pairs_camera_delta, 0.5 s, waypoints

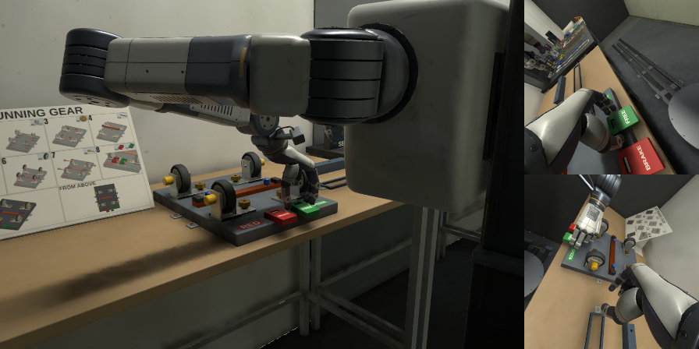R 203 -112 1091, 1 97 26, -94 10 -33, 15, tips 15 26 124, 15 68 125, 6 44 75, -10 40 66, -21 39 59. L 83 60 909, 2 97 25, -78 17 -60, 47, tips 15 -16 124, 24 -78 126, 6 -78 125, -10 -41 65, -21 -39 59. Base. Camera 1164, -2 -97 -25

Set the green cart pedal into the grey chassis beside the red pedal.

R: position x=+0 y=+0 z=+0 grip=-1 thumb thumb_x=+0 thumb_y=+0 thumb_z=+0 index index_x=+0 index_y=+0 index_z=+0 middle middle_x=+0 middle_y=+0 middle_z=+0 ring ring_x=+0 ring_y=+0 ring_z=+0 little little_x=+0 little_y=+0 little_z=+0 | L: position x=-3 y=-9 z=+1 grip=-10 thumb thumb_x=+0 thumb_y=-8 thumb_z=+0 index index_x=+0 index_y=+9 index_z=+0 middle middle_x=+0 middle_y=+9 middle_z=+0 ring ring_x=+0 ring_y=+0 ring_z=+1 little little_x=+0 little_y=+0 little_z=+0 | base forward=+0 left=+0 turn_left=+0.0
